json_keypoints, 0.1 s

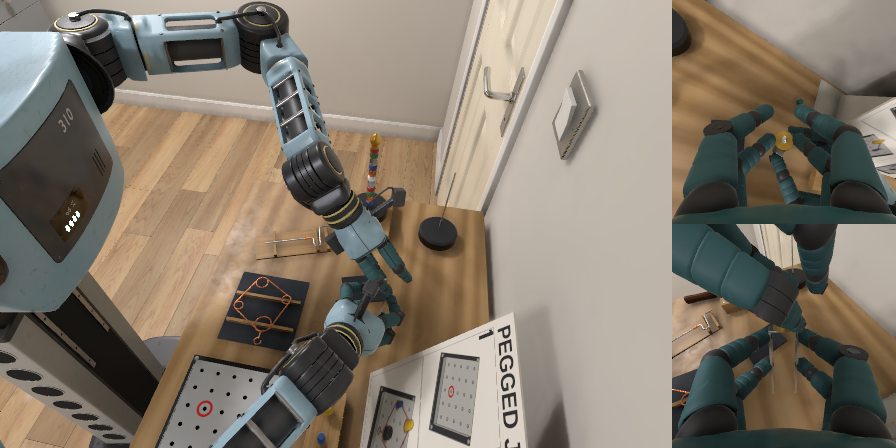R 526 -48 90, 40 75 -53, 85 -52 -8, 24, tips 19 -20 130, 19 20 131, -19 20 131, -19 -20 130. L 554 -19 130, 56 -26 -78, 13 -91 40, 20, tips 19 18 131, 19 -18 131, -19 -17 131, -19 18 131. Base. Camera 457 -400 699, 1 65 -76, 100 0 1
{"right": {"points": [477.9, -136.9, 153.9, 507.1, -36.0, 91.8, 544.8, -59.0, 88.1], "thumb": [18.6, -20.1, 129.9], "index": [18.6, 20.5, 130.6], "middle": [-18.6, 20.4, 130.5], "ring": [-18.6, -20.2, 130.4]}, "left": {"points": [486.2, 12.0, 224.2, 556.4, -37.5, 138.1, 551.0, -1.1, 122.1], "thumb": [18.6, 18.0, 131.1], "index": [18.6, -18.4, 131.3], "middle": [-18.6, -17.1, 131.0], "ring": [-18.6, 17.9, 131.4]}, "base": [0.0, 0.0, 0.000]}

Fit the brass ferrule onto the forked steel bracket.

{"right": {"points": [477.9, -137.1, 153.9, 513.4, -39.9, 91.3, 538.6, -55.2, 88.8], "thumb": [18.6, 5.2, 118.8], "index": [18.6, -21.2, 102.8], "middle": [-18.6, -21.4, 102.7], "ring": [-18.6, 20.1, 105.4]}, "left": {"points": [486.2, 12.1, 224.4, 557.3, -43.2, 140.8, 550.2, 4.7, 119.7], "thumb": [18.6, 24.4, 130.8], "index": [18.6, -25.0, 131.2], "middle": [-18.6, -25.1, 130.0], "ring": [-18.6, 25.9, 130.4]}, "base": [-0.1, 0.1, 0.000]}
